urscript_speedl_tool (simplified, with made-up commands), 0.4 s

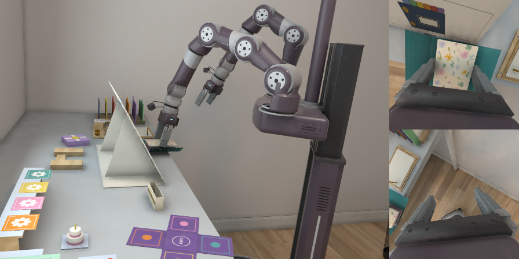R 74 301 1730, -39 88 25, 56 1 83, 94. L -104 427 1415, -22 97 -8, -34 0 94, 87. Base. Camera 1278, 2 25 97, 100 -9 0

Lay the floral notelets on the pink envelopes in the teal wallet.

right: speedl(in_tool([0.000, 0.000, 0.000, 0.00, 0.00, 0.00]), a=5)
right: rq_move(0)
left: speedl(in_tool([-0.004, 0.001, 0.017, 0.00, 0.00, 0.00]), a=5)
left: rq_move(33)
set_base([0.000, 0.000, 0.000])
